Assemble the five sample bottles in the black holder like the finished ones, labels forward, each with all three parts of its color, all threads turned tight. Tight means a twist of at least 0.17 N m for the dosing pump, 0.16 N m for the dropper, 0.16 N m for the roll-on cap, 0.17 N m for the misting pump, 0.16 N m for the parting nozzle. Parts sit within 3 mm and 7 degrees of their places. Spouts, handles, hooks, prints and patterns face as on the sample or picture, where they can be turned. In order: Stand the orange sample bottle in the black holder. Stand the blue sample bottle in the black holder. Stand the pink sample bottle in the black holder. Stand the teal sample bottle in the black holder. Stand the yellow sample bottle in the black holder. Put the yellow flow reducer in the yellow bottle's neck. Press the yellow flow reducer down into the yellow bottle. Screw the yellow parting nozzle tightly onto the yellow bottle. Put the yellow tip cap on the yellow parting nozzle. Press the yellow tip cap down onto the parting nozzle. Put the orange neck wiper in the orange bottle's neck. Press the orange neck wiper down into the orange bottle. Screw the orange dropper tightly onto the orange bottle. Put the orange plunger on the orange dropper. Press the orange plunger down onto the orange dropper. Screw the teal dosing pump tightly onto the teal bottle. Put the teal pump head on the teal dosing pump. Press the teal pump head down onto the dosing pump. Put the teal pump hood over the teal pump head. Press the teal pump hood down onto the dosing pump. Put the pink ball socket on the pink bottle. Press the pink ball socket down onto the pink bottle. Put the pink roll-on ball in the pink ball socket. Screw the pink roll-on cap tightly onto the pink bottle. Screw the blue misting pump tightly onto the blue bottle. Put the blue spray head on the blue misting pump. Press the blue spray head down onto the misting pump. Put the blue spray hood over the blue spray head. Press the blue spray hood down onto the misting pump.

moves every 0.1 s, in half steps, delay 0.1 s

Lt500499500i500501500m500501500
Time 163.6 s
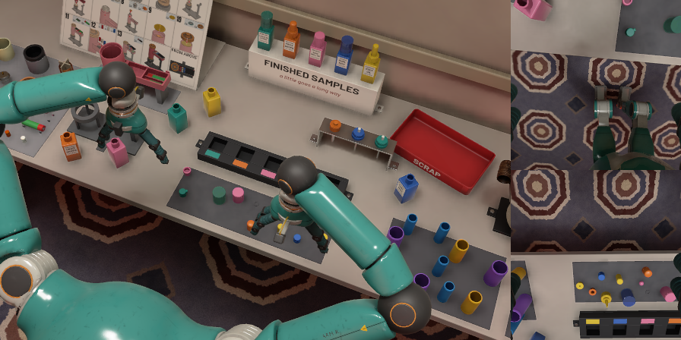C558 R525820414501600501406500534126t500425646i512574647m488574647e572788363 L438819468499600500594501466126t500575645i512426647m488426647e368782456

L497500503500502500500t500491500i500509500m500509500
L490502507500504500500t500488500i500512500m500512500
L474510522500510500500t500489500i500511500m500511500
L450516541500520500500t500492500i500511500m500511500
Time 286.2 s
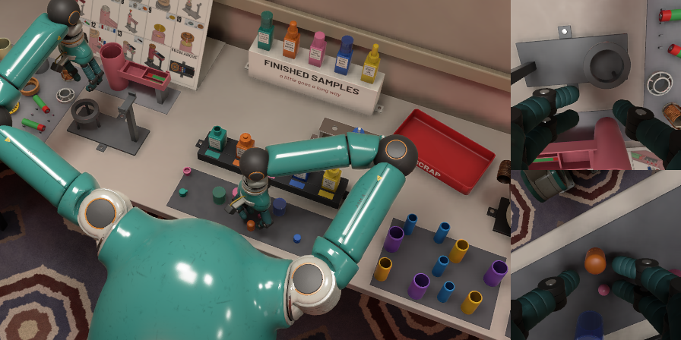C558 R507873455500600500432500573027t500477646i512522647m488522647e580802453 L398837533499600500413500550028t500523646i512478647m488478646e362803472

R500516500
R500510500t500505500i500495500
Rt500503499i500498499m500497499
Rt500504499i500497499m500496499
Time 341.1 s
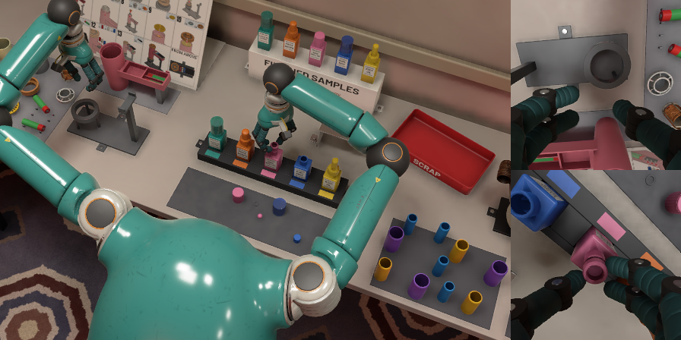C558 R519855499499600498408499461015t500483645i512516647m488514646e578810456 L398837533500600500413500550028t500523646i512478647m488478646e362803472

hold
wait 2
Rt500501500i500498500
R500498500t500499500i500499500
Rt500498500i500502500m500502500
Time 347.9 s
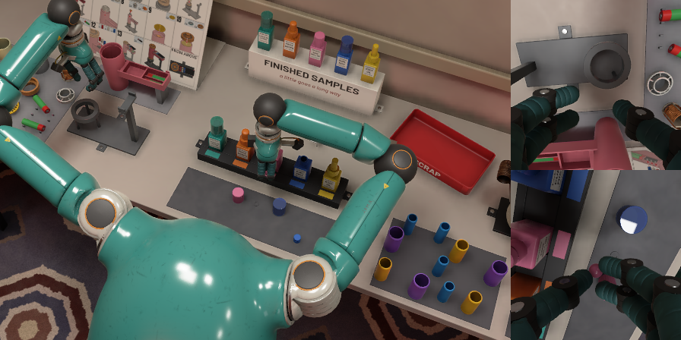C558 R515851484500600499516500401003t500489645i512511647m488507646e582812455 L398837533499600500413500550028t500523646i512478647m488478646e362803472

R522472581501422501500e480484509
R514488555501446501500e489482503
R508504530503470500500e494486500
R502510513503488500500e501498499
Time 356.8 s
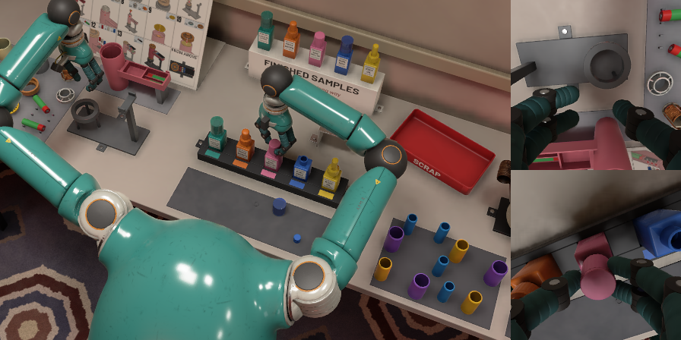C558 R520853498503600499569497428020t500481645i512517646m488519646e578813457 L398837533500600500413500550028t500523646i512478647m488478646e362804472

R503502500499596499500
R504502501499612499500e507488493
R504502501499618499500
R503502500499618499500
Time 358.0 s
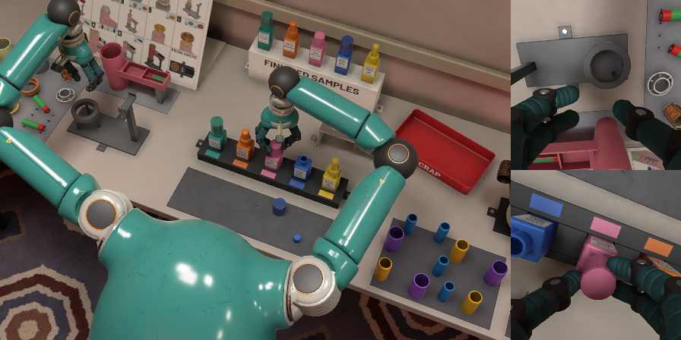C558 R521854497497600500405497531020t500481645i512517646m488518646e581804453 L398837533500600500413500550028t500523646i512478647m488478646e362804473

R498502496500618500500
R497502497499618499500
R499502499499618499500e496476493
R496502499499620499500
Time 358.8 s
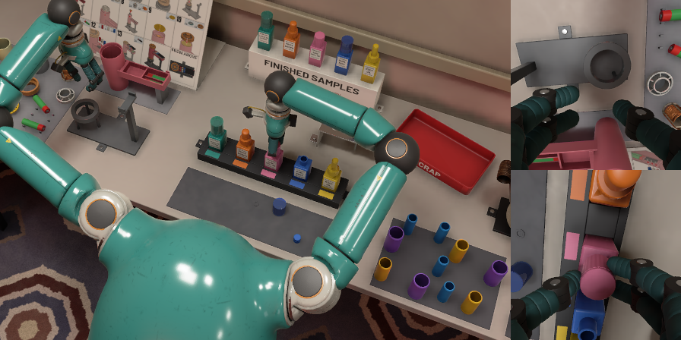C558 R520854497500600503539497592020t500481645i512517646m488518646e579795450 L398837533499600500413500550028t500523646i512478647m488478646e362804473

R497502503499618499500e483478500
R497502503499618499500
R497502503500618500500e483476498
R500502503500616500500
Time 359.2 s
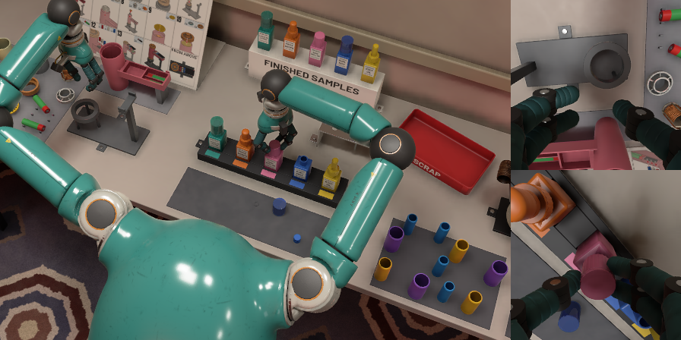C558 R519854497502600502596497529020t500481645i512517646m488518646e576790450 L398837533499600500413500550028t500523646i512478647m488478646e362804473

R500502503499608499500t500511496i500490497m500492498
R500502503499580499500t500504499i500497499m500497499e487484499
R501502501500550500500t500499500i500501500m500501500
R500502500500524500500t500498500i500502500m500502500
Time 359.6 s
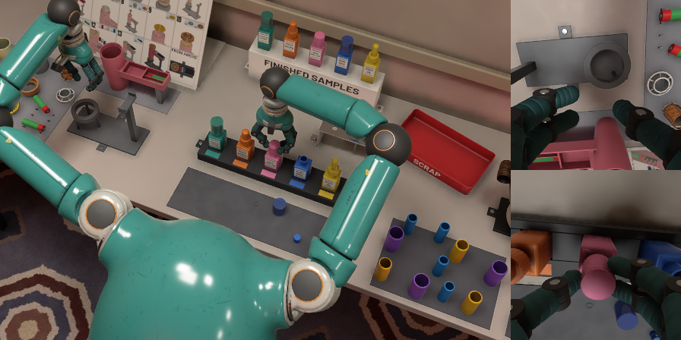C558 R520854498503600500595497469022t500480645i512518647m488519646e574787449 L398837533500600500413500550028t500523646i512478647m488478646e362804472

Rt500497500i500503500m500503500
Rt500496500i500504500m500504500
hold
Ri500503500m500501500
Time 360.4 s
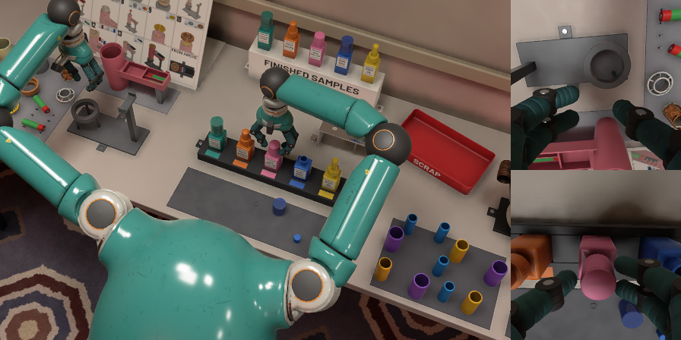C558 R520854498503600500599497483032t500475645i512524647m488524646e574787450 L398837533500600500413500550028t500523646i512478647m488478646e362804472

R501500499501404501500e513516501
R503500497501390501500
R501498499501386501500
R501500499499384501500e513522504
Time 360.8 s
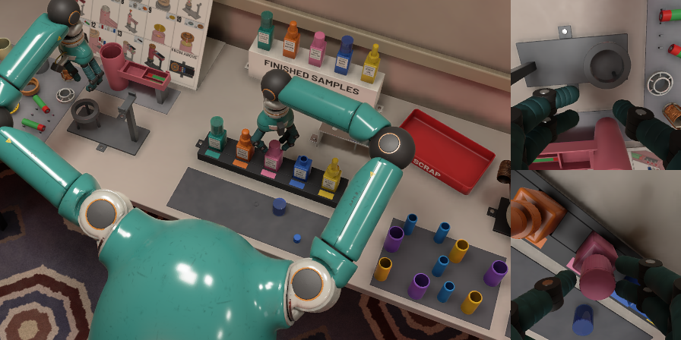C558 R520854497501600502580497561033t500475645i512524647m488524646e577792450 L398837533500600500413500550028t500523646i512478647m488478646e362804472

R501500499499384501500
R501500499501384501500e511520503
R503500497501384501500
R503500500500384500500e507518504
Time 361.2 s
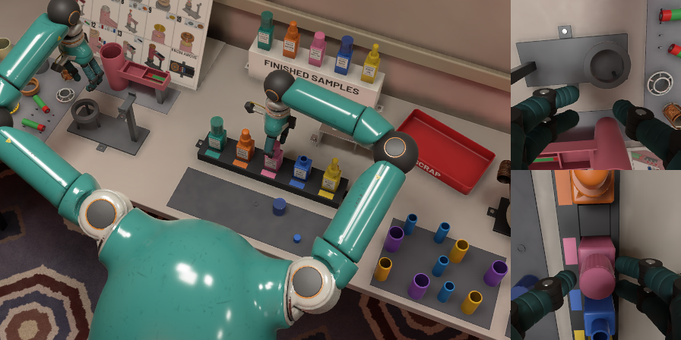C558 R520854497499600502505498600033t500475645i512524647m488524646e580797451 L398837533500600500413500550028t500523646i512478647m488478646e362804472

R503500500500384500500
R501500501500384500500
R501502501500382500500e503520506
R501500501500384500500
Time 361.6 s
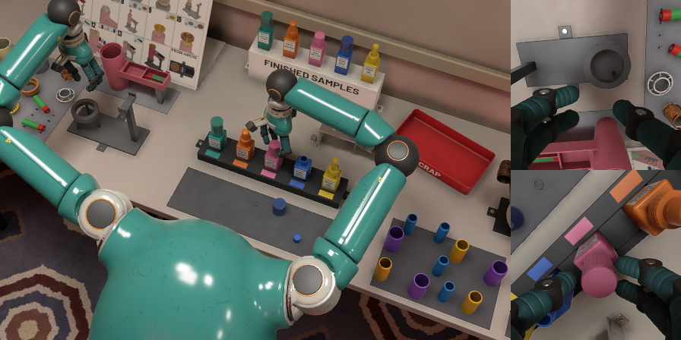C558 R521854497499600501427499569033t500475645i512524647m488524646e581801452 L398837533499600500413500550028t500523646i512478647m488478646e362804472

R501498501500384500500e499516507
R500500503501384501500
R500500503501384501500e500516506
R499500501500384500500
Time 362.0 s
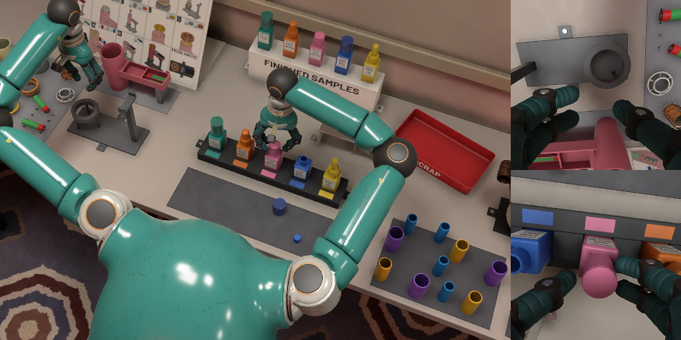C558 R521854497499600500400499501033t500475645i512524647m488524646e581805453 L398837533500600500413500550028t500523646i512478647m488478646e362804472

R499500501500382500500e496514507
R499502501501384501500
R499500501501384501500e499512504
R499500501503384500500
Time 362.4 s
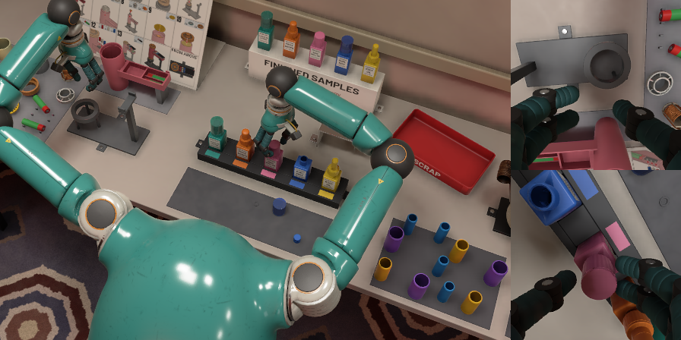C558 R521854498499600499435499424033t500475645i512524647m488524646e580808455 L398837533499600500413500550028t500523646i512478647m488478646e362804472

R499500501503384500500
R499500499501384501500e500512503
R497500500501384501500
R497500500501386501500
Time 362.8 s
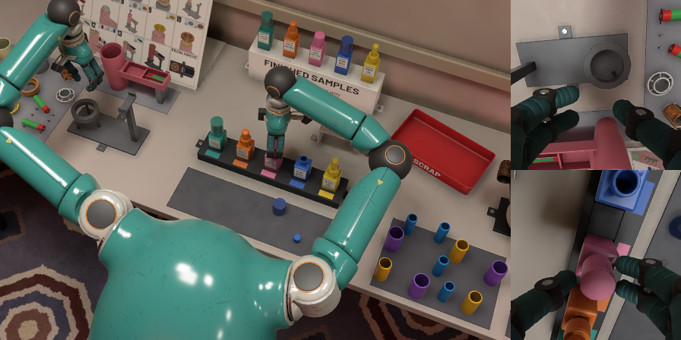C558 R520854498500600500516500401033t500475645i512524647m488524646e580811456 L398837533499600500413500550028t500523646i512478647m488478646e362804473

R499500499501394501500t500504500i500496500m500497500e501510501
R500500500501420501500t500505500i500495500m500496500
R500500500500452500500t500505500i500495500m500496500
R500500500500478500500t500505500i500495500m500496500
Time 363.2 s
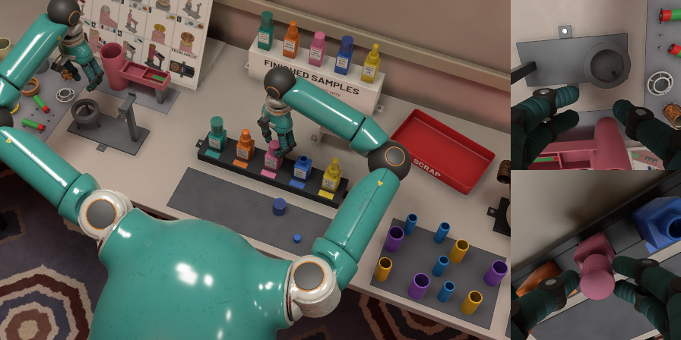C558 R520854498500600500570500429024t500479645i512520647m488520646e579813457 L398837533499600500413500550028t500523646i512478647m488478646e362804473

R500500500500492500500t500505500i500495500m500496500
Rt500499500i500495500m500501500
Rt500511496i500491497m500492498
Rt500523489i500483493m500484494
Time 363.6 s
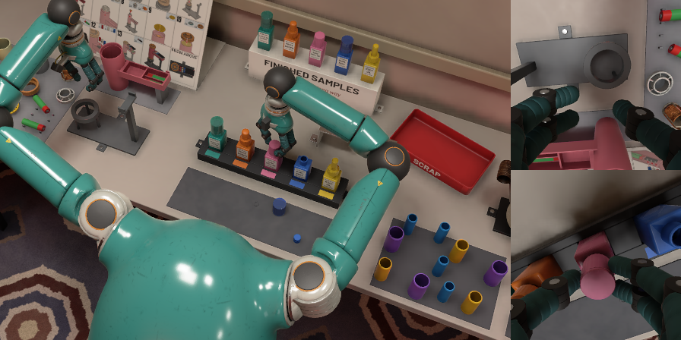C558 R520854498500600500572500430021t500481645i512517647m488519646e579813457 L398837533499600500413500550028t500523646i512478647m488478646e362804473

Rt500532483i500477489m500477490
Rt500530484
Rt500530484i500476489m500477490
R500500500500502500500t500528486i500477490m500478491
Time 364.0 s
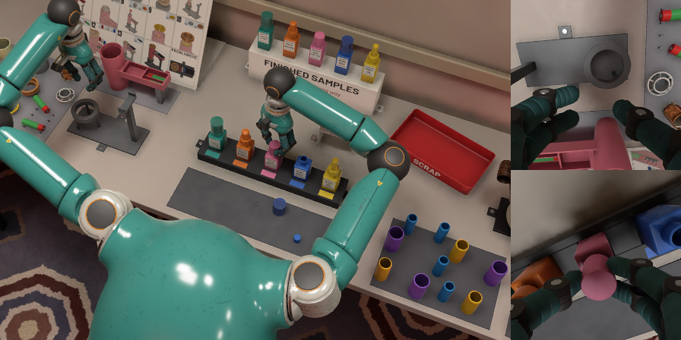C558 R520854498500600500571500430018t500482645i512517646m488518646e579813457 L398837533499600500413500550028t500523646i512478647m488478646e362804473

R500500500500512500500t500524489i500480492m500481493
R500500500500526500500t500522490i500483493m500483494
R501500501500556500500t500520492i500484494m500485495
R503500500500586500500t500519492i500485494e501484496
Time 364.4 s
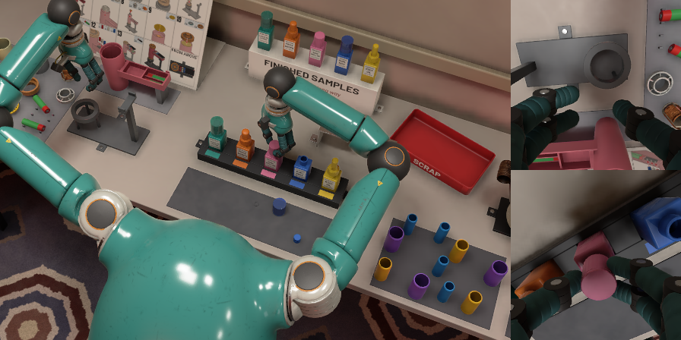C558 R520854498500600500554500416019t500482645i512517647m488518646e579813456 L398837533500600500413500550028t500523646i512478647m488478646e362804473

R503500500499604499500t500518492i500486494m500486495
R501500499499610499500t500517493i500486495m500487496
R501500499499612499500
R501500499500614500500i500487495e501486496
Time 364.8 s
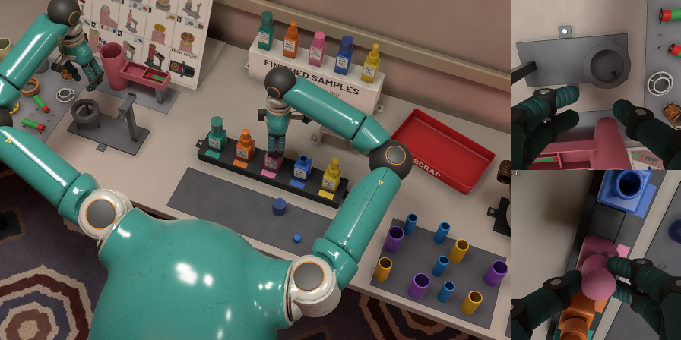C558 R520854498500600500468500405019t500482645i512517647m488519646e580810455 L398837533499600500413500550028t500523646i512478647m488478646e362804472

R501500499499612499500t500516494m500487496
R501500499499612499500m500488496e500480494
R501500499499612499500
R501500499500612497500
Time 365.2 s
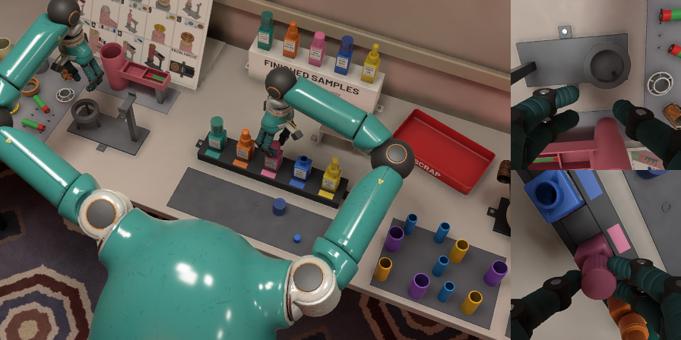C558 R521854497500600500413500451019t500482645i512517647m488519646e580807454 L398837533500600500413500550028t500523646i512478647m488478646e362804472

R500500497499612499500
R500502497499612499500e501482493
R500502497499612499500
R500500497499612499500
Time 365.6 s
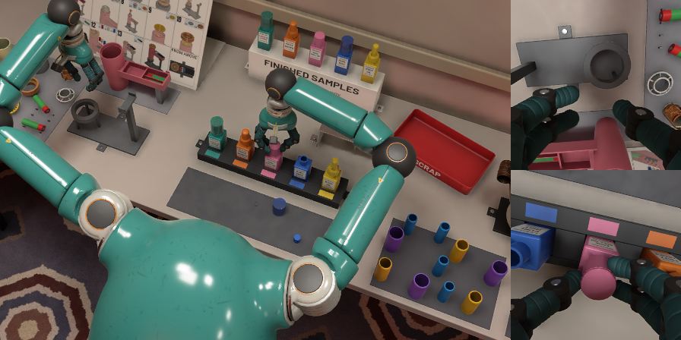C558 R521854497500600500405500532019t500482645i512517647m488518646e580803453 L398837533500600500413500550028t500523646i512478647m488478646e362804473

R499500499499612499500e497480494
R499502499499612499500
R499502499499612499500
R499500499499614499500e497482494
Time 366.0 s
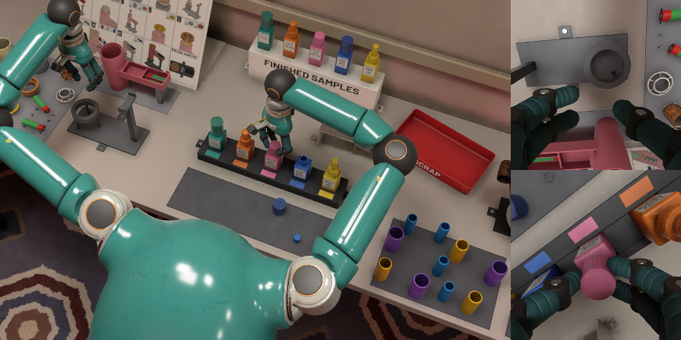C558 R520854497500600500470500595019t500482645i512517647m488518646e580800452 L398837533500600500413500550028t500523646i512478647m488478646e362804473

R497502500499614499500
R497502500499612499500
R497500500499612499500e491478495
R497502500499612499500
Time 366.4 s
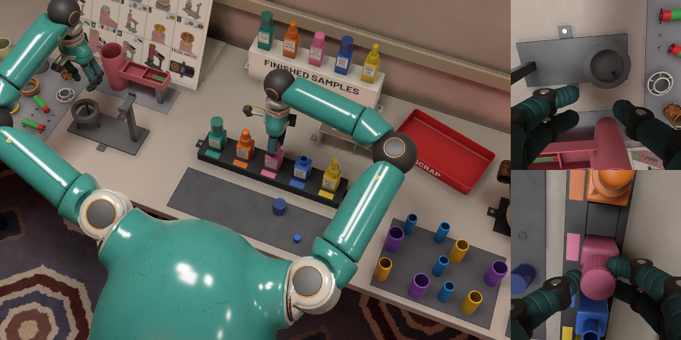C558 R520854497500600500551500586019t500482645i512517646m488518646e578796451 L398837533499600500413500550028t500523646i512478647m488478646e362804473

R499502501499612499500
R499502501500612500500e493478493
R500502503500612500500
R500502503499612499500
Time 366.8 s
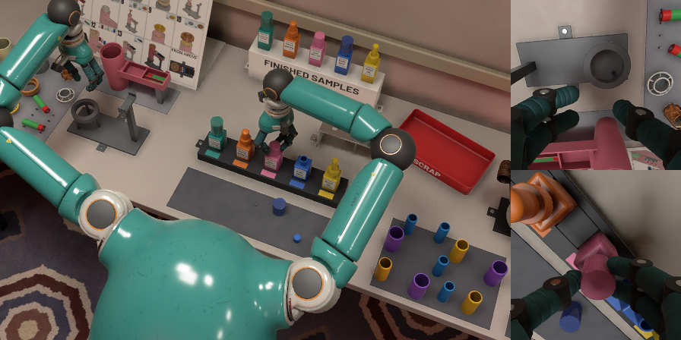C558 R520855497500600500598500520019t500482645i512517646m488518646e577791450 L398837533500600500413500550028t500523646i512478647m488478646e362804473

R500502503499610499500e489478495
R501502501499606499500t500514495i500489496m500490497
R501500501500584500500t500506498i500496499m500496499
R500502500500554500500t500499500i500501500m500501500e483466489
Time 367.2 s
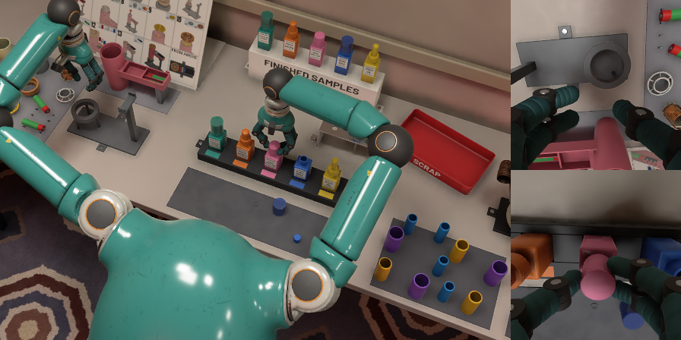C558 R520855498500600500591500458020t500481645i512517646m488518646e575787449 L398837533500600500413500550028t500523646i512478647m488478646e362804473

R500502500500526500500t500498500i500502500m500502500e480460486
R500500500t500497500i500503500m500503500
Rt500497500i500504500m500504500
Rt500495500i500506500m500505500
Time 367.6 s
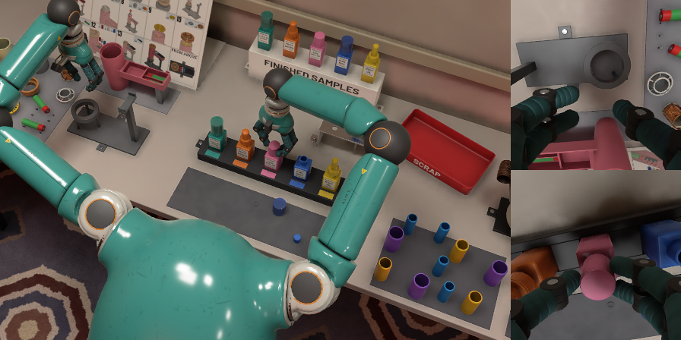C558 R520855498500600500585500448027t500477646i512521647m488522646e572782447 L398837533499600500413500550028t500523646i512478647m488478646e362804472

Rt500497500i500504500m500503500
Rt500498500
R500500500500490500500
R500500500500476500500
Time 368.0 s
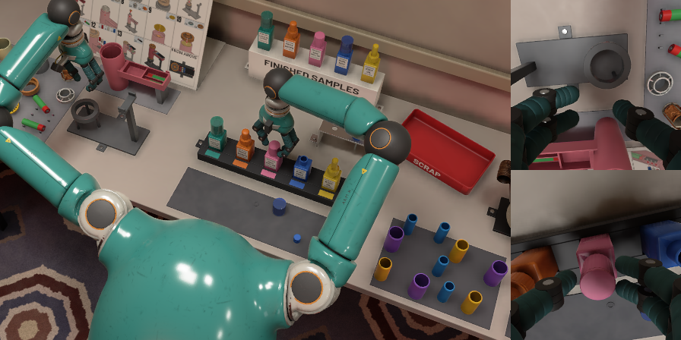C558 R520855498500600500588500452033t500475646i512524647m488524646e572782447 L398837533500600500413500550028t500523646i512478647m488478646e362804472

R500500500500450500500
R500500497501422501500
R500500497501404501500e510516504
R501500499500400500500
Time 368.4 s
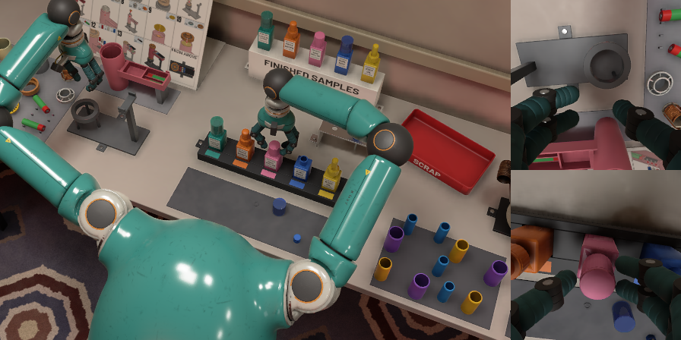C558 R520855497500600500600500500033t500475646i512524647m488524646e575786448 L398837533499600500413500550028t500523646i512478647m488478646e362804472

R501498499500402500500
R501500499501404501500t500503500i500497500m500498500
R501500499501426501500t500505500i500495500m500495500e506510503
R500500500500454500500t500505500i500495500
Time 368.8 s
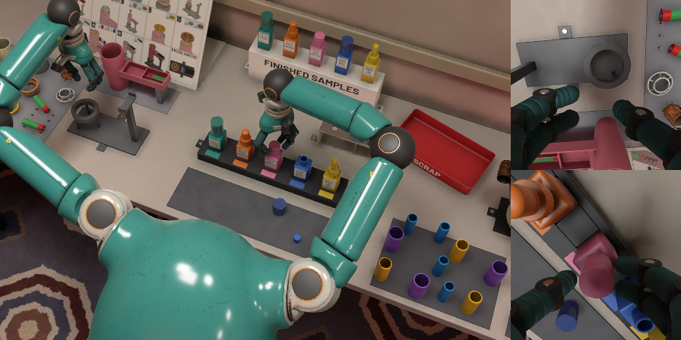C558 R520855497500600500576500565027t500478646i512521647m488522646e577790449 L398837533500600500413500550028t500523646i512478647m488478646e362804472

R499500499500476500500t500505500i500495500m500495500
Rt500505500i500495500m500495500
R500500500t500501500i500499500m500495500
Rt500504499i500497499m500498500
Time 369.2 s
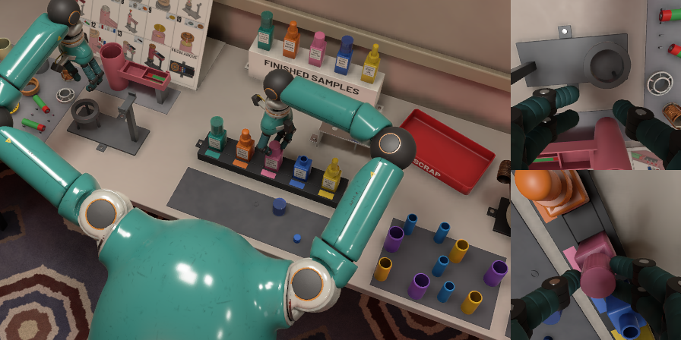C558 R520855497500600500571500570022t500480646i512520647m488519647e577790449 L398837533500600500413500550028t500523646i512478647m488478646e362804472

Rt500516493i500487495m500490496
Rt500527487i500479492m500482492
Rt500527486i500478491m500480491
hold
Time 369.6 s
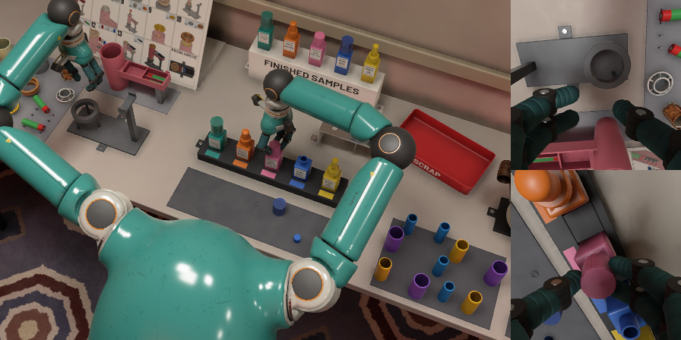C558 R520855497500600500571500570019t500482645i512518646m488517646e577790449 L398837533499600500413500550028t500523646i512478647m488478646e362804472

hold
R500500500500508500500
R500500500500522500500
R500500500500542500500
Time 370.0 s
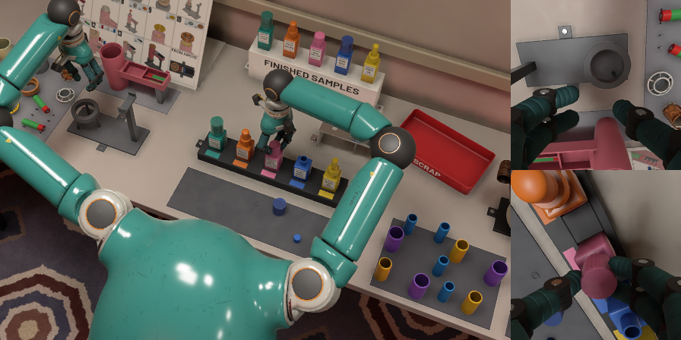C558 R520855497500600500577500564018t500483645i512518646m488517646e576790449 L398837533499600500413500550028t500523646i512478647m488478646e362804472

R500500500500560500500
R499500501497568500500
R499500501497566500500t500527486i500477490m500479491e490484496
R500500500500550500500t500529484i500475489m500477489
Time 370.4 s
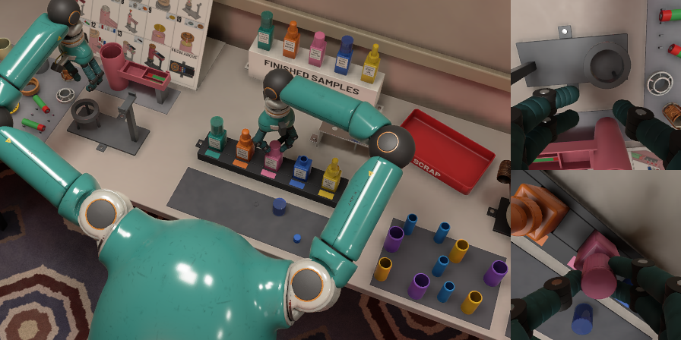C558 R520855497500600500598500519018t500483645i512518646m488517646e575787449 L398837533499600500413500550028t500523646i512478647m488478646e362804472

R500500500500530500500
R500500500500514500500m500477490
hold
R500500500500502500500
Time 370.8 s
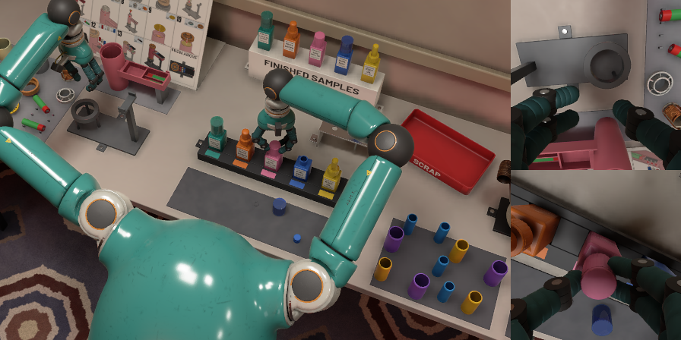C558 R520855497500600500599500510018t500483645i512518646m488517646e575786448 L398837533500600500413500550028t500523646i512478647m488478646e362804473

hold
R500500500500504500500
R500500500500508500500
R501500501500516500500
R501500501500532500500
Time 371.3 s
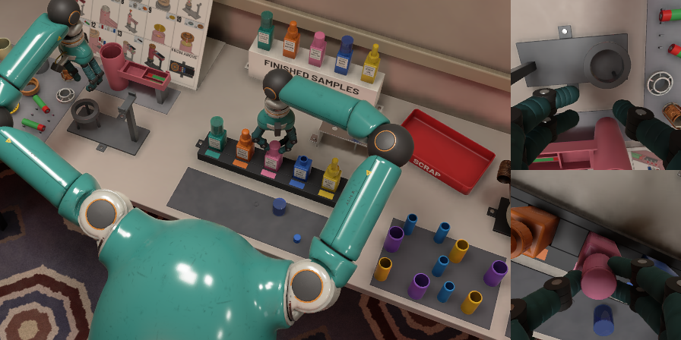C558 R520855497500600500600500505018t500483645i512517646m488518646e574786448 L398837533500600500413500550028t500523646i512478647m488478646e362804473

R501502499500544500500
R501502499500538500500
R501502499499526501500
R501502499497514500500t500529485i500478491m500474489
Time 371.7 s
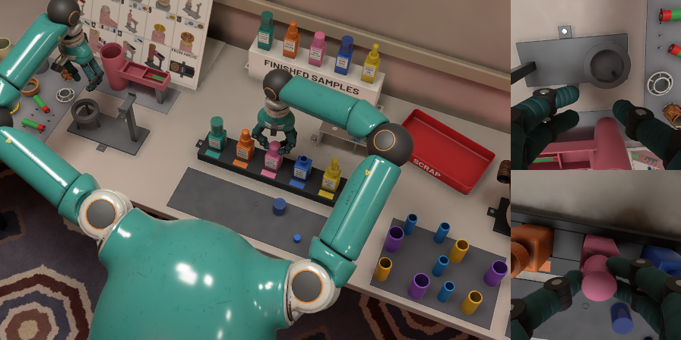C558 R520855497500600500598500480018t500483645i512516646m488519646e574785448 L398837533500600500413500550028t500523646i512478647m488478646e362804473

hold
R500502500500502500500
hold
Rt500523490i500485494m500479492
R500500497t500508497i500495498m500493498
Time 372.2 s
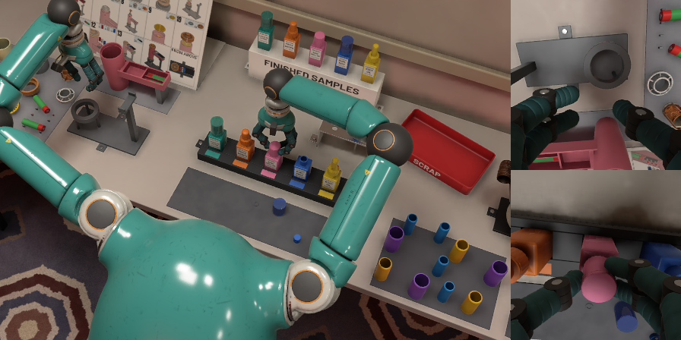C558 R520855498500600500598500478018t500483645i512515646m488519647e574785448 L398837533500600500413500550028t500523646i512478647m488478646e362804473

Rt500499500i500501500m500501500
R500500500t500498500i500502500m500502500
R500500500t500497500i500503500m500503500
Rt500497500i500505500m500503500
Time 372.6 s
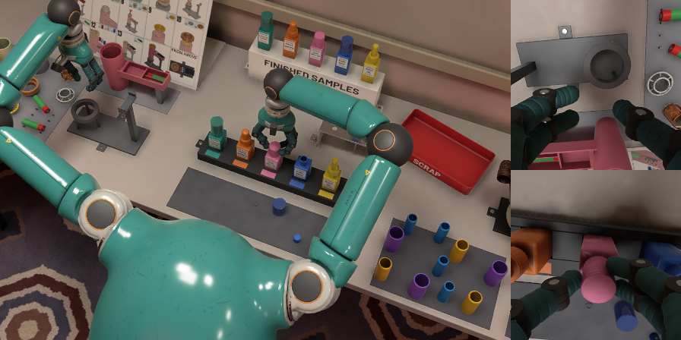C558 R520855497500600500598500478024t500479645i512518646m488522647e574785448 L398837533500600500413500550028t500523646i512478647m488478646e362804473

R500498500t500494500i500508501m500505500
R500488500m500502500
R501474501500498500500t500497500e496486493
R509462503500486500500e500484489
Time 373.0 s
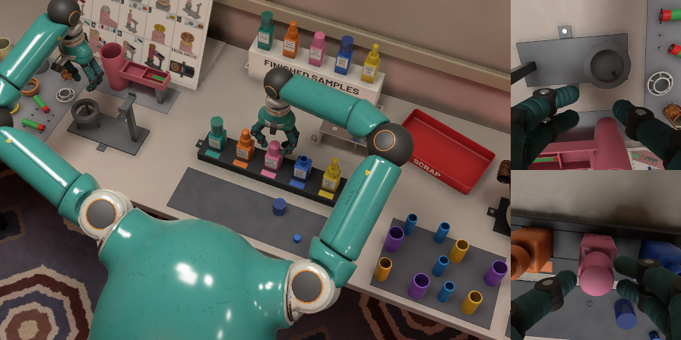C558 R520852497500600500598500479034t500474645i512524647m488525647e574784447 L398837533499600500413500550028t500523646i512478647m488478646e362804473

R516456504500470500500
R533470509501444501500
R550488514501420501500
R566498518500402500500e538528492
